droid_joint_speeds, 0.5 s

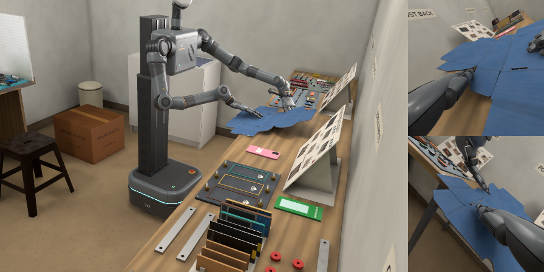R joints 14 16 -53 102 -14 -60 47, 523 39 785, 22 6 -97, 92 31 22, 32, tips 58 103 74, 34 146 93, 6 158 94, -22 148 93. L joints 45 35 -34 58 84 -47 -37, 729 201 799, 10 -22 -97, -74 64 -22, 27, tips 53 -105 74, 33 -143 96, 6 -153 101, -22 -144 97. Torso joints 631. Base. Camera 1228 -1763 1574, -43 80 -43, 86 50 7

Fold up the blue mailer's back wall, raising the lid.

[0.00, 0.00, 0.00, 0.00, 0.00, 0.00, 0.00, 0.85, 0.000, 0.000, 0.000, -0.001, -0.005, 0.004, 0.000, -0.011, 0.011, 0.000, -0.008, 0.008, 0.02, -0.02, 0.25, -0.16, 0.47, -0.49, -0.34, 0.70, 0.005, 0.002, -0.001, 0.000, 0.002, 0.003, 0.000, 0.000, 0.000, 0.000, 0.000, 0.000, 0.000, 0.000, 0.000, 0.000]
